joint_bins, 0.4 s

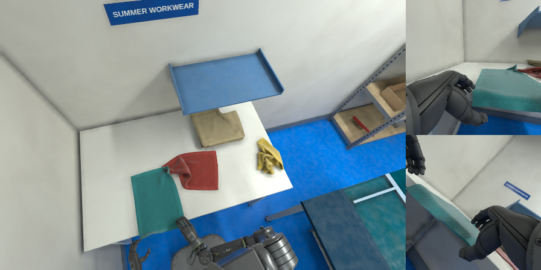R joints 2 21 -81 99 -81 -67 99, 320 41 12, 69 16 -71, 69 16 71, 55, tips 13 6 104, 18 73 106, 3 73 105, -11 73 102, -23 75 92. L joints -47 20 6 115 -60 11 122, 310 239 27, 49 -58 -65, -87 -37 -32, 54, tips 13 -6 104, 17 -73 105, 3 -72 105, -10 -73 102, -23 -75 92. Torso joints 791. Base. Camera 213 36 1214, 40 -25 -88, -43 -90 6

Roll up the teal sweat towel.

125 124 129 124 125 125 128 175 128 128 128 128 128 128 128 128 128 128 128 128 128 128 128 136 101 145 117 125 169 63 172 128 128 128 128 128 128 128 128 128 128 128 128 128 128 128 128 128 128 128
